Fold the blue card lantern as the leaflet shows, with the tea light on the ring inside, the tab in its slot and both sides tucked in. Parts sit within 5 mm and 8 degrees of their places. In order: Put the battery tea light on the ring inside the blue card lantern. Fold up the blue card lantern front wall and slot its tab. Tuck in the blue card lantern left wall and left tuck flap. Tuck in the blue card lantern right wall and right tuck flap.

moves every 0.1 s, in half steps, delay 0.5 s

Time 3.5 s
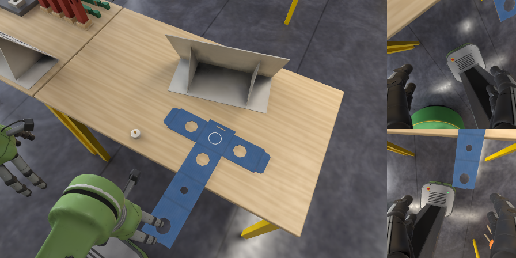C563 R462647270496600509592507461126t518426647i518574647m482574647r482426647e421614208 L397645304505600498547496412126t518574647i518426647m482426647r482574647e335612264

hold
B501498501
B503492503
B506483507
B509473511
B512465514
B515457517
R508502498 B518451519
B520445522
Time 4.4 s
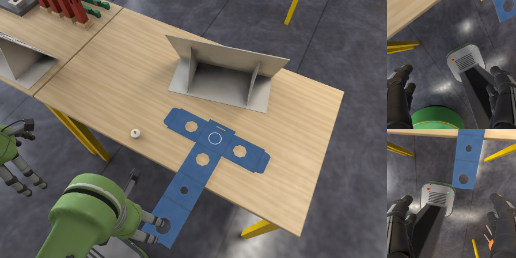C563 R463647270497600509592506462126t518426647i518574647m482574647r482426647e422614208 L397645304506600498547496412126t518574647i518426647m482426647r482574647e336612263

B521441524
L500500500 B522438525
B523436526
B524435526
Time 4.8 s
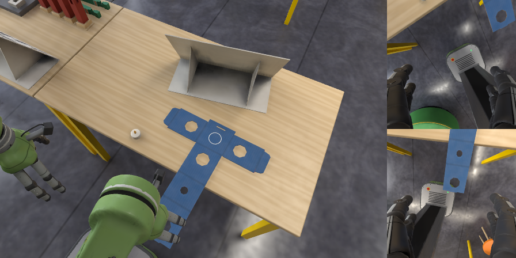C563 R477647270496600509594507466126t518426647i518574647m482574647r482426647e436614206 L410645300506600499551496414126t518574647i518426647m482426647r482574647e348612259

B524435526
B523438525
B521440525
B520444523
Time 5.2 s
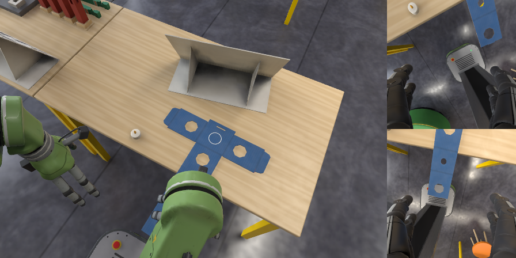C563 R499647271496600508596507472126t518426647i518574647m482574647r482426647e462614204 L431645297506600499557496418126t518574647i518426647m482426647r482574647e371612251

B518449520
B516456517
B512464515
B510472512
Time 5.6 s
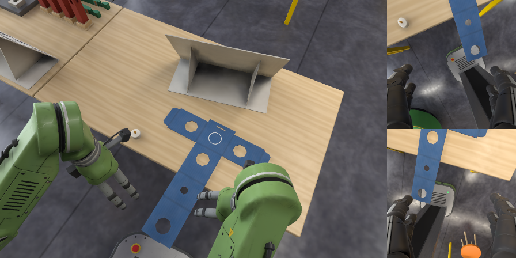C563 R524647274495600508598507479126t518426647i518574647m482574647r482426647e491614205 L453645294505600500562496422126t518574647i518426647m482426647r482574647e397612244

B507480508
B504489504
hold
hold
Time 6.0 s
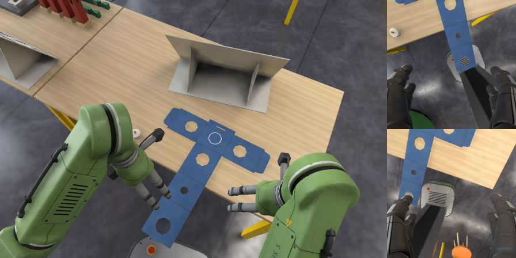C563 R542648277494600508599507485126t518426647i518574647m482574647r482426647e514614207 L470645294505600500567496426126t518574647i518426647m482426647r482574647e417612240

hold
hold
R502500499
hold
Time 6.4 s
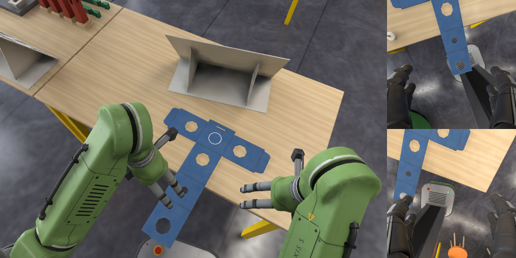C563 R548648279494600507599507487126t518426647i518574647m482574647r482426647e524614208 L476645294505600500568496427126t518574647i518426647m482426647r482574647e426612239

hold
hold
hold
hold
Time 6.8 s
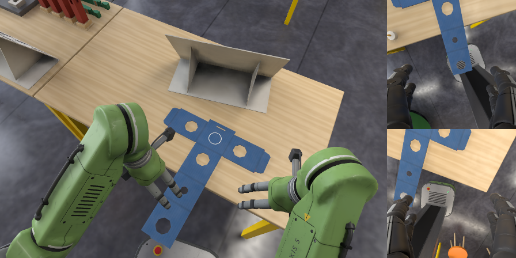C563 R547647278494600507599507487126t518426647i518574647m482574647r482426647e524614208 L475645294506600500568496427126t518574647i518426647m482426647r482574647e426612239

R498502499 L498502499
R500512500e500512500 L500512500e500512500
R502524499e500526500 L502524499e500526500
R502538499e500538500 L502538499e500538500
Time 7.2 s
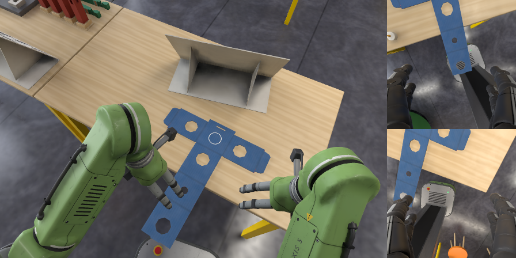C563 R547647279494600507599507487126t518426647i518574647m482574647r482426647e524614208 L476645294506600500568496427126t518574647i518426647m482426647r482574647e426612239

R500548500e500546500 L500546500e500546500
R498554499e499552498 L498554501e500552500
R498552499e499552498 L499552498e500552500
R500548500e500550500 L499550498e500550500
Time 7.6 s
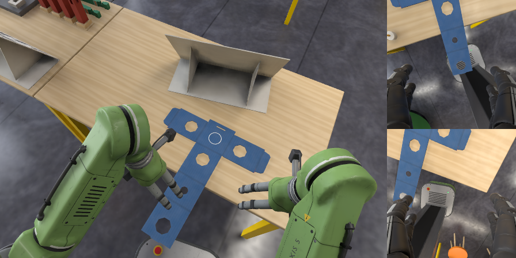C563 R547649279494600507599507487126t518426647i518574647m482574647r482426647e524614208 L475647294506600500568496427126t518574647i518426647m482426647r482574647e426613239

R500546500e500546500 L499546498e500548500
R500544500e500546500 L500544500e500546500
R499546498e500546500 L500544500e500546500
R499544498e500546500 L499544498e500546500
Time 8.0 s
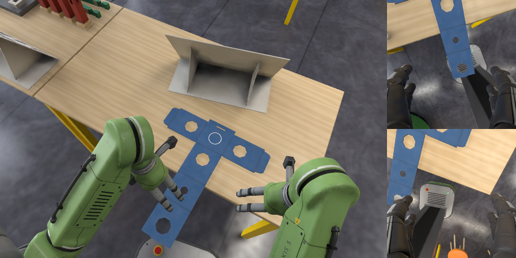C563 R547659278494600507599507487126t518426647i518574647m482574647r482426647e524624208 L475657294505600500568496427126t518574647i518426647m482426647r482574647e426622239

R499544498e500546500 L499544498e500544500
R500542500e500544500 L500544500e500544500
R500544500e500544500 L500544500e500544500
R500544500e500544500 L500544500e500544500
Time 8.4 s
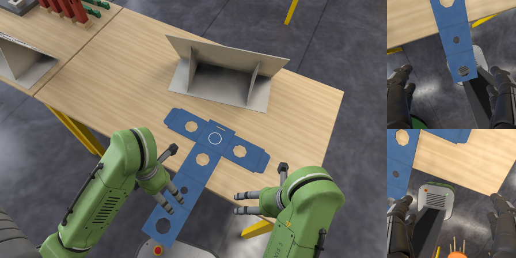C563 R547669279494600507599507487126t518426647i518574647m482574647r482426647e524634208 L476667294506600500568496427126t518574647i518426647m482426647r482574647e426632239

R500540500e500540500 L499540498e500540500
R499530498e502534501 L499530498e502534501
R499516498e502520501 L499516498e502520501
L500504500e500506500
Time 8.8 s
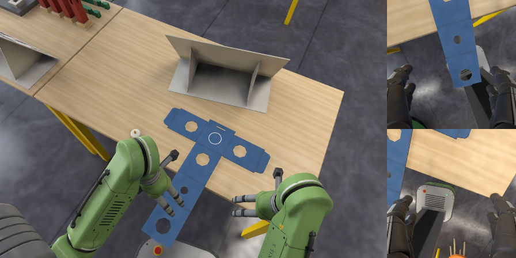C563 R547678279494600508599507487126t518426647i518574647m482574647r482426647e524643208 L476676294506600500568496427126t518574647i518426647m482426647r482574647e426641239

hold
hold
hold
R504500501499502498500 L495500504502498501500t500499500i500501500m500501500r500499500
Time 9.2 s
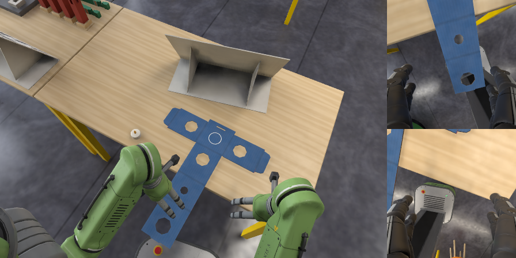C563 R547686278494600507599507487126t518426647i518574647m482574647r482426647e524651208 L476684294506600500568496427126t518574647i518426647m482426647r482574647e426650239

R528504505498510486500t500506500i500494500m500494500r500506500 L476500525510488506500t500494500i500506500m500506500r500494500
R560506508498522471500t500512500i500489500m500489500r500511500 L453500555520474513500t500488500i500512500m500512500r500488500
R602502509501536452500t500511500i500489500m500489500r500511500 L420496586535456521500t500489500i500511500m500511500r500489500
R632492511505546434500t500509499i500490499m500490499r500510499 L394488606545444527500t500491500i500511500m500511500r500489500
R644470512512550424500t500506500i500489500m500489500r500511500 L377474611554438531500t500494500i500511500m500511500r500489500
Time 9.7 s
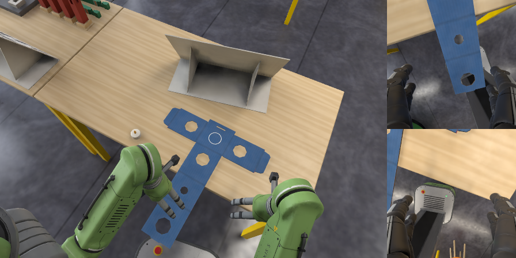C563 R547686278494600507599507487126t518426647i518574647m482574647r482426647e524652208 L476684294506600500568496427126t518574647i518426647m482426647r482574647e426650239

R641448513519548420500t500505500i500489500m500489500r500511500 L369460605559440533500t500495500i500511500m500511500r500489500
R628424514529544417500t500505500i500488500m500488500r500512500 L366442593561442533500t500495500i500511500m500511500r500489500
R613404518535538416500t500507500i500489500m500489500r500511500 L365428581565444532500t500493500i500511500m500511500r500489500
R592384524543528415500t500508500i500489500m500489500r500511500 L370410569569448533500t500492500i500511500m500511500r500489500
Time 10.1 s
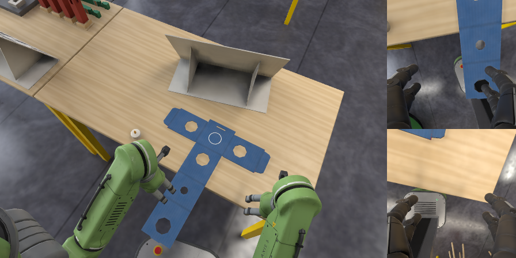C563 R560687280514599506595488473110t518437647i518563647m482563647r482437647e525655210 L466684304496599514580511440110t518563647i518437647m482437647r482563647e427652239

R571372530547518416500t500508500i500488500m500488500r500512500 L377396559574452535500t500491500i500511500m500511500r500489500
R545362535552506419500t500509500i500490500m500490500r500510500 L389380547580458536500t500491500i500505500m500505500r500495500
R522358542555496422500t500509500i500495500m500495500r500505500 L401366538584466535500t500491500i500505500m500505500r500495500
R493358550554482427500t500509500i500497500m500497500r500503500 L423350528587478536500t500492500
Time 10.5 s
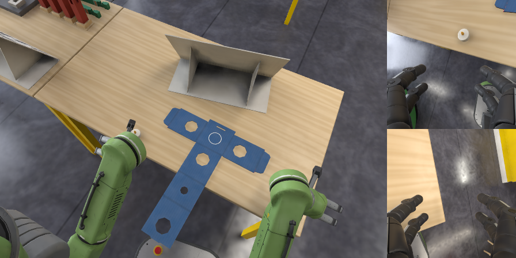C563 R590677282564577503563450440089t518445647i518550647m482550647r482450647e527663215 L439676327465584541590543488089t518555647i518450647m482450647r482550647e430659240

R466364557553470429500t500501499i500496499m500496499r500504499 L446340523590490539500
R440374562548458435500t500509499i500483497m500483497r500517497 L481334520590506541500t500499499i500503499m500503499r500497499
R421388566542448441500t500505500i500499500m500499500r500501500 L514334519589522544500t500495499i500508499m500508499r500492499
R402406567536440449500t500507499i500495499m500495499r500505499 L555346520581542546500t500498500i500499500m500499500r500501500
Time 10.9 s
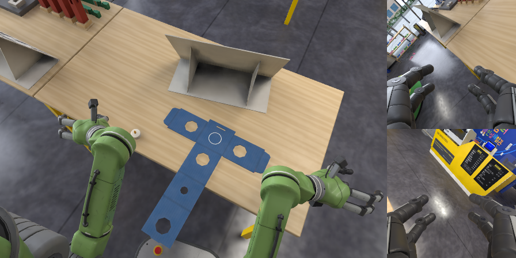C563 R606650289595529508522450417065t518455647i518536647m482536647r482464647e528669218 L413654340433547557573553543066t518544647i518462647m482462647r482538647e432665243

R388424566527434455500t500500501i500508501m500508501r500492501 L591364521569556547500i500497500m500497500r500503500
R373446566518430460500 L624394522553570548500
R366466562509428466500 L645424520538578546500
R369488553501430475500 L649462515520580542500
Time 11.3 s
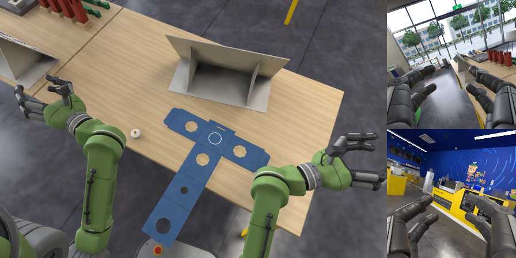C563 R601622301593476526520474406050t518463646i518529646m482529646r482471646e528673218 L401621346423491563557531576055t518537647i518465647m482465647r482535647e433670245

R373504543494434479500 L646488511509576539500
R373522537485434483500 L646520509496576537500
R366538533477432486500 L653544505483580536500
R364556525470432490500 L646574501466580534500e499496498
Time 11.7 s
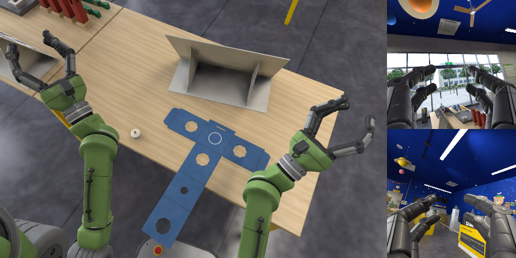C563 R579604316563443553552481417047t518467647i518531646m482530646r482470646e528676215 L418592351457439567576516563053t518535647i518465646m482465646r482535646e434674247

R365568515465434493500e499508488 L629604502450574530500e499484490
R373586500455438496500e498502471 L601632505433560527500
R388604492446444500500 L575652510422546524500
R408620484438456503500 L545664512413528522500
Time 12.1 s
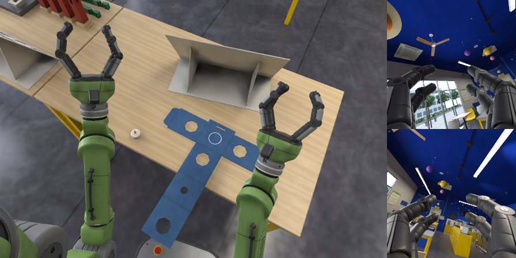C563 R551605326524438575581470449050t518467647i518533646m482533646r482467646e527679211 L450589354512430570592534519054t518535647i518465646m482465646r482535646e435681250

R430634478431468505500 L517670510408512521500
R455642467425480506500 L488668503408494521500
R480644458421494507500 L463664496410480521500
R507640450421510507500 L439654488415468522500
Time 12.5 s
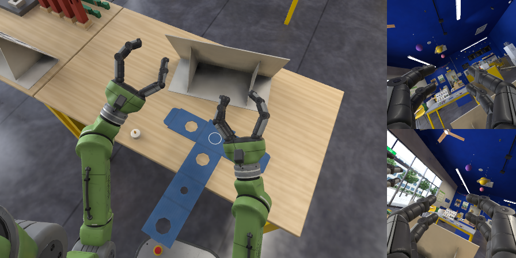C563 R523620331485458590592460497050t518467647i518533646m482533646r482467646e527681207 L478609355558459570579547461054t518535647i518465646m482465646r482535646e434679248

R530636444423522507500 L416644482417454521500
R551624436428536503500 L397626474425442521500
R570612429434546500500 L381610469432430523500
R573586432448548498500 L385584466446432523500e500492506
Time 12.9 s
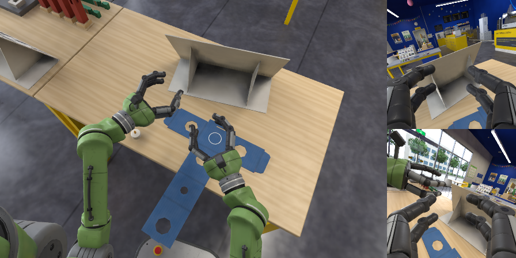C563 R508647327464500593590473535050t518467647i518533646m482533646r482467646e527679199 L483645358568514572569522431054t518535647i518465646m482465646r482535646e434676246

R566560444462542498500 L405554470462442521500
R542532465479528498500 L439528482479462514500
R519512484489514497500 L473512491
Re503488497 L495502497499496502500
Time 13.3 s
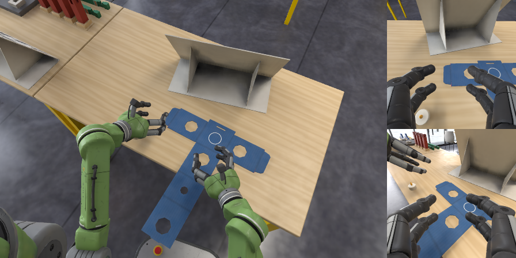C563 R513677315475547585595496531050t518467647i518533646m482533646r482467646e528676191 L466677354541563566586496449054t518535647i518465646m482465646r482535646e434672245

R500500500 L502498499
hold
hold
hold
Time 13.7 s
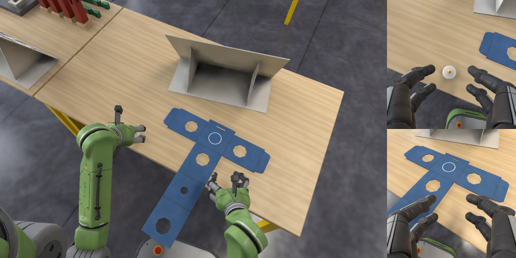C563 R527691304497570572600501503050t518467647i518533646m482533646r482467646e528674186 L445690348507584554599499488054t518535647i518465646m482465646r482535646e434671245

L506534528
L512568553500502500500
L511570549
L506550529
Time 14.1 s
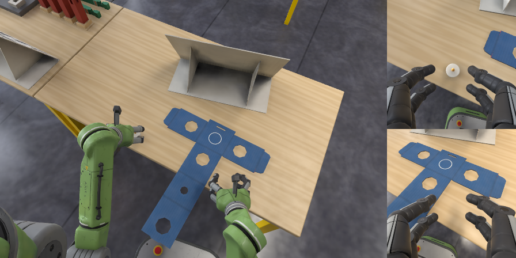C563 R527692303499571570600500501050t518467647i518533646m482533646r482467646e529673187 L444691348506584554599500490054t518535647i518465646m482465646r482535646e434671245

L502530514
L502518506
L501508502
L500502500500500500500
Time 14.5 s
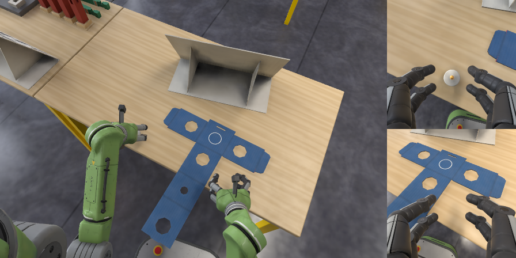C563 R527691303499571571600500501050t518467647i518533646m482533646r482467646e529673187 L446699355506584553599500489054t518535647i518465646m482465646r482535646e434672249

hold
Lm500501501
R498500499501498498500 L499502498t500497500i500502501m500502501r500498501
R493504498503484487500 Lt500491500i500508500m500508500r500492500
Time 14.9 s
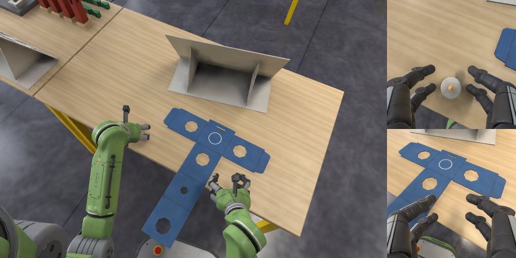C563 R527691303499571570600500501050t518467647i518533646m482533646r482467646e529673187 L446705358506584554599500489054t518535647i518465646m482465646r482535646e435674251

R488508495502468470500 L499504498t500489500i500512500m500512500r500488500
R481514491503446451500 Lt500495500i500506500r500489500
R473518487505430436500 Lt500496500i500505500m500505500r500495500
R473520485507422428500
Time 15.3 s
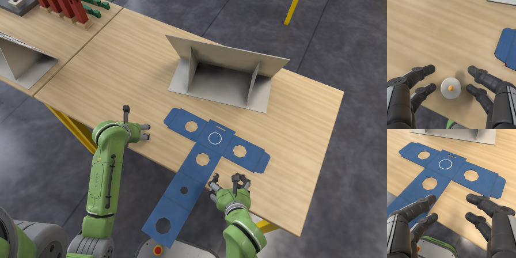C563 R527692303499571571600500501050t518467647i518533646m482533646r482467646e529673187 L446705358506584553599500489054t518535647i518465646m482465646r482535646e435674251

R473520485508422425500 Lt500494498i500507498m500507498r500494498
R475520484509422427500 Lt500492497i500512496m500512496r500488496
R474520482509422427500 Lt500501500i500500501m500503500r500498500
R476516482511422426500 L499496498i500496502
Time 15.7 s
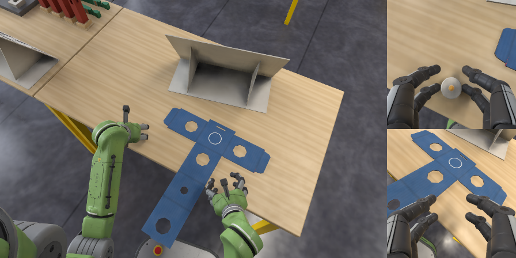C563 R524694302497570571592475529050t518467647i518533646m482533646r482467646e530673185 L446705358506584554599500489035t518525647i518474647m482474647r482526647e435674251

R476516482513422426500 L502484499m500503501r500498501
R478516481513424426500 L515466500500502500500
R478518479515424425500 L532448497500506500500m500504500
R477516477517424425500 L563442495500514500500r500496500
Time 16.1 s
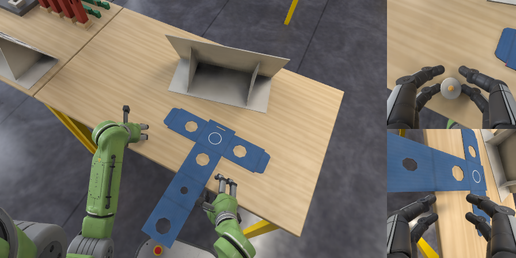C563 R519698299494568573540435565050t518467647i518533646m482533646r482467646e534671180 L446705358506584554599500489019t518518645i518483644m482475646r482524646e435674251

R479516477517424425500 L592446495500520500500m500504499
R481514476517424427500 L609466495500524500500r500495499
R481514476519426426500 L616484493499526498500m500505499
R480514474521426426500 L619496494499528498500
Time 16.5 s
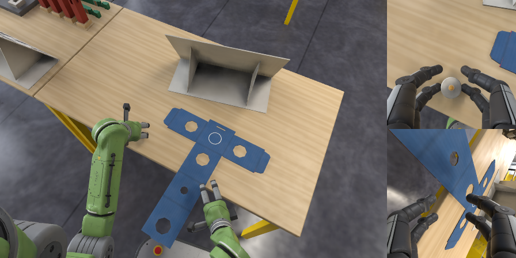C563 R514701295490567574465428560050t518467647i518533646m482533646r482467646e538669175 L448701358506584553599500488030t518523646i518477647m482475647r482525647e435673252

R480514474523424425500 L619498494499528498500r500495499
R482512474523424425500 L619498494499526498500m500506498r500494498e532498533
R484512471525426425500 L619500494499526498500e534498534
R484512471527426426500 L614506493500526500500
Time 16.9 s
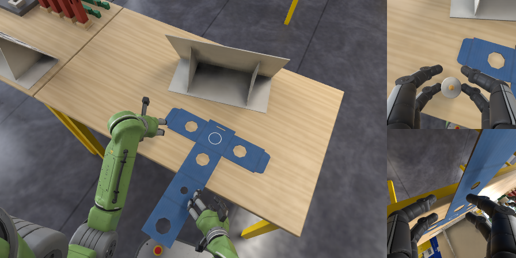C563 R509705291484565574411458518050t518467647i518533646m482533646r482467646e543666172 L467692357513584552597501474030t518523646i518477647m482475647r482525648e437671256

R484510471530428427500 L609512495500524500500m500506498r500494498
R484510471532428427500 L600522495501524498500
R484510471532428427500 L590530494501522498500m500507498r500493498
R485510469532428427500 L567534496499516498500
